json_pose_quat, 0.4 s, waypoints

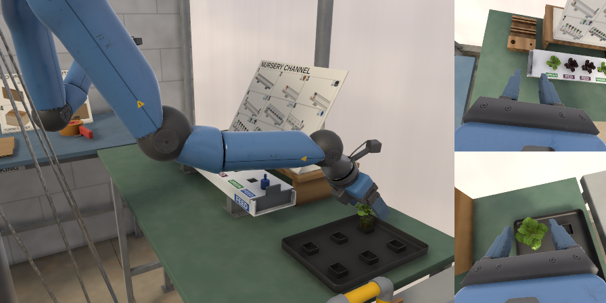R 694 -339 920, 67 -2 -75, -3 -100 1, 75. L 415 395 1124, 64 -6 -77, -9 -100 1, 38. Base. Camera 45 -847 1321, 45 83 -33, 87 -48 -2
{"right": {"position": [0.694, -0.339, 0.920], "rotation": [0.007, 0.934, -0.012, 0.356], "gripper": 0.075}, "left": {"position": [0.415, 0.395, 1.124], "rotation": [0.019, 0.940, -0.042, 0.339], "gripper": 0.038}, "base": [0.000, 0.000, 0.000]}

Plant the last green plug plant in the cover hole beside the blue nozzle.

{"right": {"position": [0.695, -0.340, 0.912]}, "left": {"position": [0.414, 0.395, 1.124]}}
